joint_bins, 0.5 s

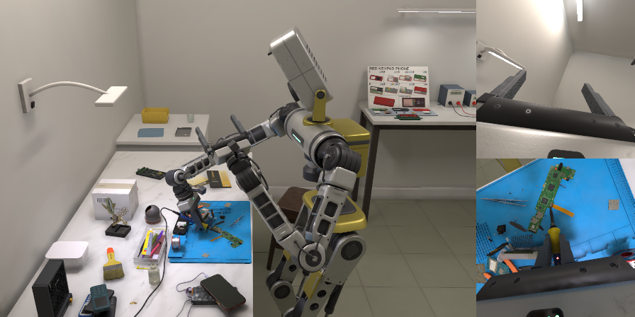R joints 54 25 -64 68 -101 98 -118, 436 -134 51, -40 18 -90, 41 91 0, 16. L joints 26 24 -11 128 -72 29 -28, 406 70 520, 30 -78 55, -95 -23 18, 110. Torso joints 433. Base. Camera 647 1382 991, -21 -89 -40, -97 23 0

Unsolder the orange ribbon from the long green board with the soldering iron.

128 128 128 128 128 128 128 0 121 121 71 116 186 12 22 255 128 128 128 128
